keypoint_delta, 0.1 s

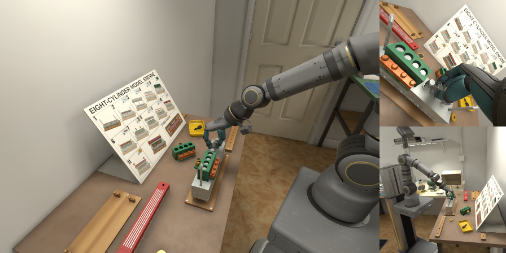R 76 405 508, 0 100 0, -94 0 35, 8, tips 11 27 104, 20 49 105, 6 47 105. Base. Camera 521, -1 54 84, 100 1 0

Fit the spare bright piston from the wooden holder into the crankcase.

R500503500492500503506500497t501508498i498493497m500498499 B500500500
